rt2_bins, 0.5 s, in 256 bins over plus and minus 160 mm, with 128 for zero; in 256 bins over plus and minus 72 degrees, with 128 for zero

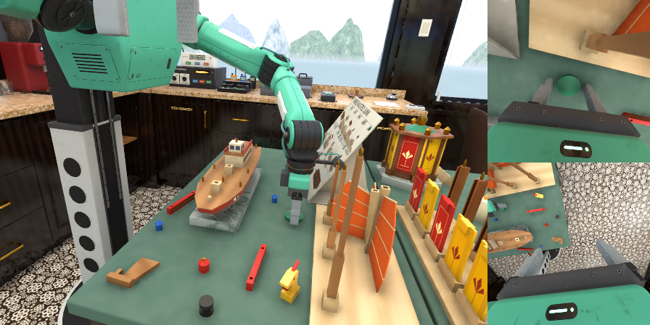R 443 -496 1219, 0 0 -100, 0 -100 0, 110. L 574 -93 818, 1 0 -100, 5 -100 0, 63. Base. Camera 586 -742 1200, -22 91 -36, 97 25 4

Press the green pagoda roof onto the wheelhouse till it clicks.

0 128 128 128 128 128 128 0 128 128 123 128 128 127 201 128 128 128
